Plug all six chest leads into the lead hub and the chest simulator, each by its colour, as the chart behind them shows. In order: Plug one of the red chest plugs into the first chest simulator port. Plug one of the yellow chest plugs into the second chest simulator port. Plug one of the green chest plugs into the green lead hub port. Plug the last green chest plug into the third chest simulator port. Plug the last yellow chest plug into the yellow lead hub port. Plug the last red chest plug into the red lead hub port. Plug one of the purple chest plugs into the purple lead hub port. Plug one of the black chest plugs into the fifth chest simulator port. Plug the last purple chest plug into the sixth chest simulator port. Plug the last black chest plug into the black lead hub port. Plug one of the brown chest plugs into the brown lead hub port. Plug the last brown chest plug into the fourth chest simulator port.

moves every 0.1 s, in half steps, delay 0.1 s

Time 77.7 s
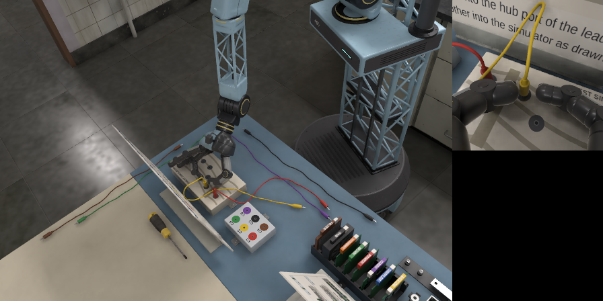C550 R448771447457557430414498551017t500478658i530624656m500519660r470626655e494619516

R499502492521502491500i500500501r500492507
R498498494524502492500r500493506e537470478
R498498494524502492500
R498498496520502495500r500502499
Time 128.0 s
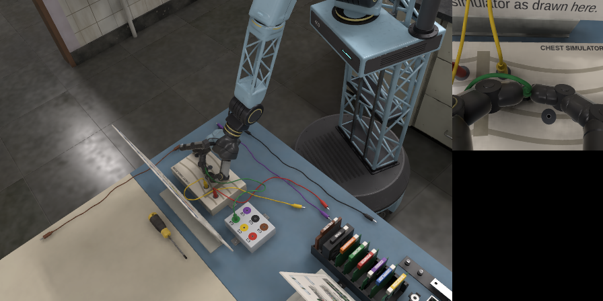C550 R449773456443576469444491583005t500484657i530626655m500512659r470621660e526611489

R498516502e499514490
R500514502r500506495
Rr500508493
Rr500508492
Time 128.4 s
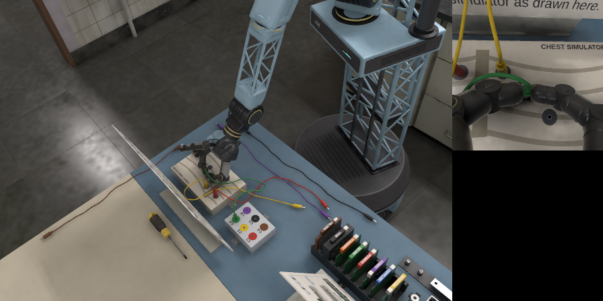C550 R449774456443576469444491582005t500484657i530626656m500512659r470626656e526612488

R500512502r500501499
R500508502r500498502
R500504502
R500500502
R500496502
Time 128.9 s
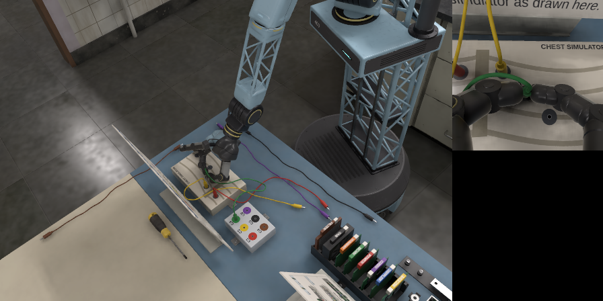C550 R449774456443576469444491582005t500484657i530626656m500512659r470626656e526612488

R500496500
R500496500
hold
hold
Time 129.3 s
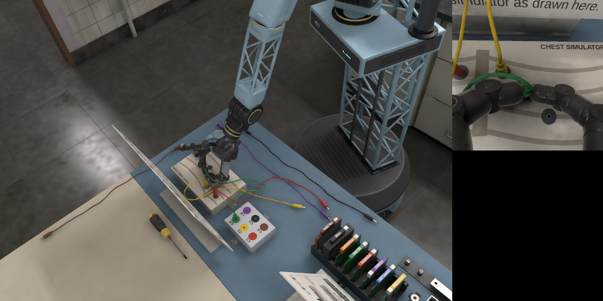C550 R449774456443576469444491582005t500484658i530626656m500512659r470626656e526612488

hold
hold
R500494500
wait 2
Rt500499500i500498501m500502500r500499501
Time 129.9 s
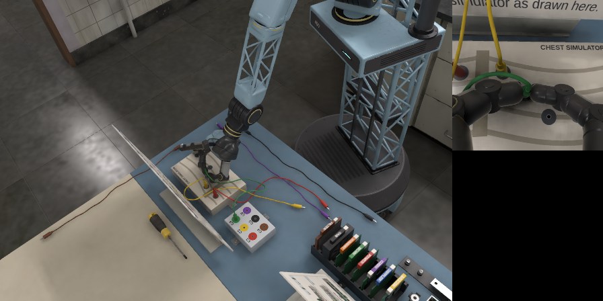C550 R449774456443576470444491582005t500484658i530626656m500512660r470626656e527612488

Rt500496500m500507501
Rt500494500m500509500
Rt500495500i500501500m500508500
Rt500497500m500502500
